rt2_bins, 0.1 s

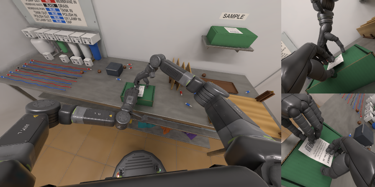R 551 -63 88, -8 -10 -99, 29 95 -12, 45, tips 15 17 124, 21 77 125, 4 77 125, -13 77 121, -27 80 109. L 478 -19 94, 68 -22 -70, -66 21 -72, 18, tips 15 -30 124, 21 -63 125, 4 -63 125, -12 -63 122, -27 -65 109. Base. Head -5 48. Camera 88 -7 578, 63 -6 -77, -9 -100 0

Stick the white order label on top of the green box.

0 128 128 128 128 128 128 125 128 128 128 128 128 128 128 128 128 128 128 128 128 128 128 128 128 128 128 128 128 207 128 128 128 128 128 128 128 128 128 128 128 128 128 128 128 128 128 128 128 128
